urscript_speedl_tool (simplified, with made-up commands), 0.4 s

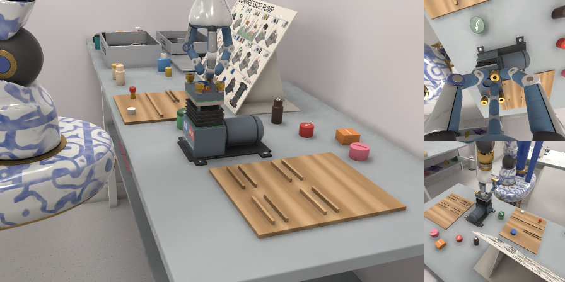R 2 237 918, 0 100 -1, 91 -1 -42, 24, tips 0 -19 146, 18 10 147, -17 10 146. Base. Camera 406, 1 40 92, 100 -3 0

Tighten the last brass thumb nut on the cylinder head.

speedl(in_tool([-0.002, 0.000, 0.008, 0.00, 0.00, 0.00]), a=5)
rq_move(213)
set_thumb([0.000, 0.000, 0.000])
set_index([-0.002, -0.002, -0.002])
set_middle([0.000, 0.000, 0.000])
set_base([0.000, 0.000, 0.000])
